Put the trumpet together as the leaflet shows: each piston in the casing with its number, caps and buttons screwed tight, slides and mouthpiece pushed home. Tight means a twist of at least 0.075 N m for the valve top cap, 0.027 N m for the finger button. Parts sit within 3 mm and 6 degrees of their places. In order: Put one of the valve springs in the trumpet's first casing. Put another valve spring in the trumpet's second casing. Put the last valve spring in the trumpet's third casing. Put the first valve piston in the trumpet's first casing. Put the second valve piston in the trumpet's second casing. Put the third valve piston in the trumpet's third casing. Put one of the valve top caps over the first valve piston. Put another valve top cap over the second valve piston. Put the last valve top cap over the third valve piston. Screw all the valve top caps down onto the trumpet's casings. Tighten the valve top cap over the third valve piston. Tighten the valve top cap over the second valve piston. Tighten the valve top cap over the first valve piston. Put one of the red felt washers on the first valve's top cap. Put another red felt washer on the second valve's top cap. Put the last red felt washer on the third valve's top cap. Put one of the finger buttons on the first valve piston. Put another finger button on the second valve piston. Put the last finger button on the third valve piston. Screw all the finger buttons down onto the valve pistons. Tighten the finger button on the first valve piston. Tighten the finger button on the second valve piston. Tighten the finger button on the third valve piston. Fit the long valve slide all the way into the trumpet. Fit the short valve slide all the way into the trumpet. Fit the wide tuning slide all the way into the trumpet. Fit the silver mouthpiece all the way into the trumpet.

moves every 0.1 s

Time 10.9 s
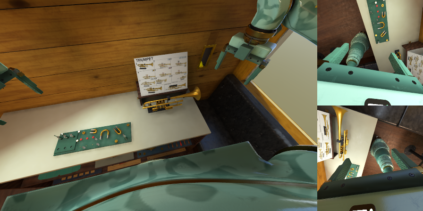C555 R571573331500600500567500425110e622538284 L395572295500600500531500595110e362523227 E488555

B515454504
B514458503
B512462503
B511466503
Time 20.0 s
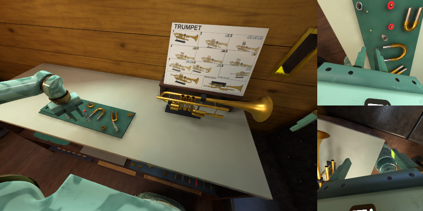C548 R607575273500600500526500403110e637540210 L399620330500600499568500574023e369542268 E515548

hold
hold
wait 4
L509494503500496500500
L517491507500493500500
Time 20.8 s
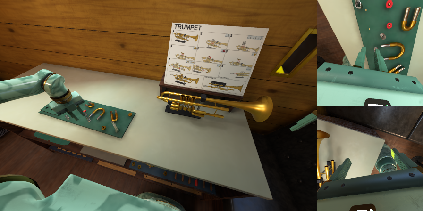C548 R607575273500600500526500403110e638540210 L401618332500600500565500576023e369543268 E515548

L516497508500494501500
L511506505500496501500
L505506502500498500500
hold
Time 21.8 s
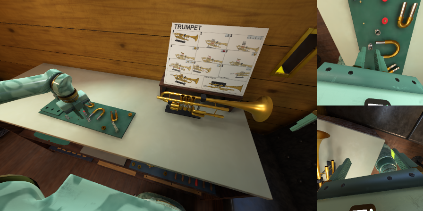C548 R607575273500600500526500403110e637540210 L405620334500600500561501579023e371544273 E515548

L500513500
L500510500
L500508500
L500507500
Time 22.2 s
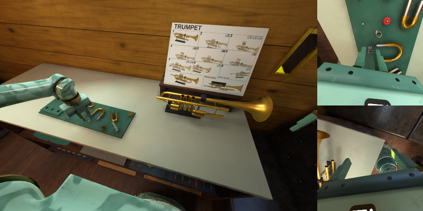C548 R607575273500600500526500403110e637540210 L406625333500600499561501579023e372545274 E515548

L500505499
L500501499501500500486
hold
L500499500
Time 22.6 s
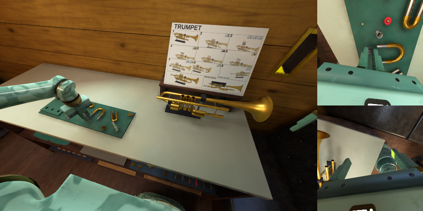C548 R607575273500600500526500403110e637540210 L406626333500600500561500579012e372545274 E515548

hold
L500498500
L500490500500500500496
L503480500
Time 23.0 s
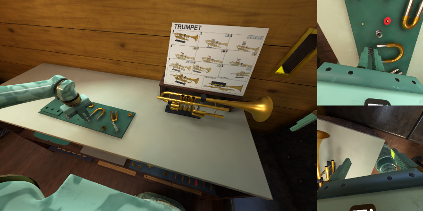C548 R607575273500600500526500403110e637540210 L406626333500600500561500579012e372545273 E515548

L515473501
L529472502499499500500
L544477504e510497521
L555482505
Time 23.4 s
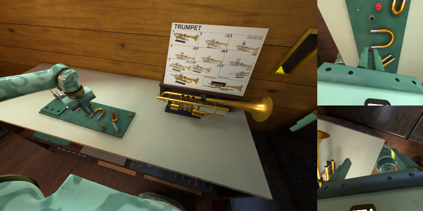C548 R607575273500600500526500403110e638540210 L417614334500600500560500580012e374544278 E515548

L559484505
L560485504
L560485504500499499500
L560485505
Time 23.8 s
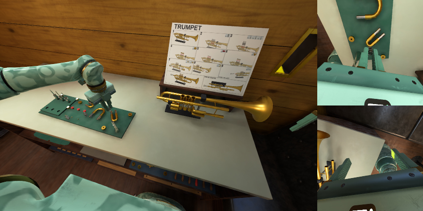C548 R607575273500600500526500403110e637540210 L440608336499600499560501580012e385544293 E515548

L559485505500499500500
L559485505
L560485505
L560485505501500499500
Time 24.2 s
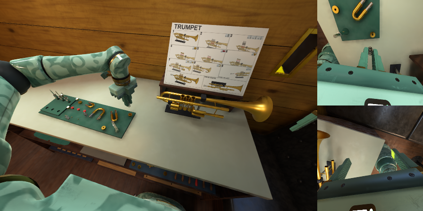C548 R607575273500600500526500403110e637540210 L466602338499600499559501581012e403543308 E515548

L559485505
L559485505501499500500
L559485505
L559485505
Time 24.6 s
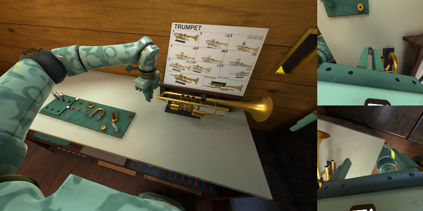C548 R607575273500600500526500403110e637540210 L495595340499600499558501581012e426540317 E515548

L559485505
L558485505501499499500
L558485505
L555487504
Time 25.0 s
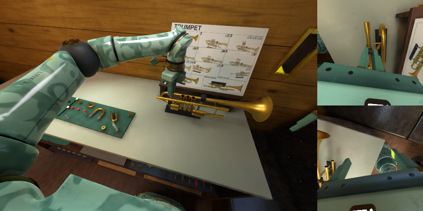C548 R607575273500600500526500403110e637540210 L520588341499600499557501582012e452535318 E515548

L541494503
L525501503
L510503503
L502502501500500499500
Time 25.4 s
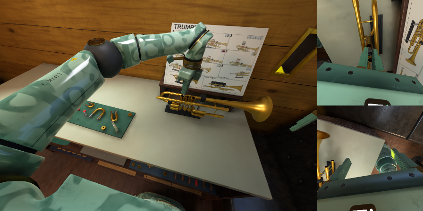C548 R607575273500600500526500403110e637540210 L533587342499600500557501582012e466534315 E515548

hold
hold
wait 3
L499500500
hold
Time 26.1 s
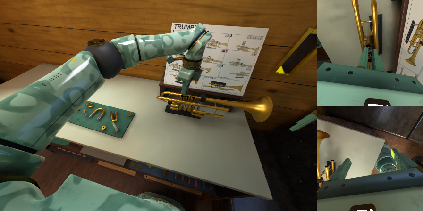C548 R607575273500600500526500403110e637540210 L533588342500600499557501582012e466535315 E515548

hold
L499499500
hold
L498499499
L497498497
L496499497
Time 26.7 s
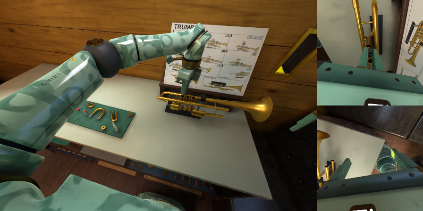C548 R607575273500600500526500403110e637540210 L532587342500600499557501582012e464535315 E515548

L498501498500501500500
L499503499
L500504499
L500504500
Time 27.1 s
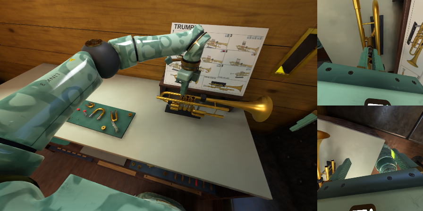C548 R607575273500600500526500403110e637540210 L532589342500600499558501582012e464535315 E515548

L500504500
hold
L499501499
hold
